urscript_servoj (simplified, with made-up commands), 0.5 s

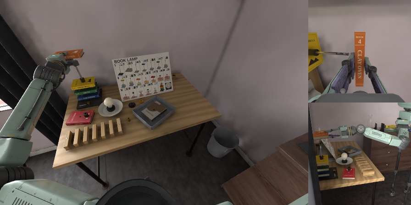R joints -63 83 72 85 -46 -27 -124, 1001 209 345, 99 -7 -10, 10 0 100, 21. Torso joints 609. Base. Head -20 44. Camera 234 -27 622, 68 -24 -70, -33 -94 0
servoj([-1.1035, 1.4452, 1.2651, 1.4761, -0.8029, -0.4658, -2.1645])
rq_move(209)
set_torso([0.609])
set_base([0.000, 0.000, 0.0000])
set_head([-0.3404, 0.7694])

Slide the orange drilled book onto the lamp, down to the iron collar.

servoj([-1.0439, 1.2755, 1.1823, 1.4625, -0.5238, -0.4275, -2.2221])
rq_move(232)
set_head([-0.3403, 0.7683])
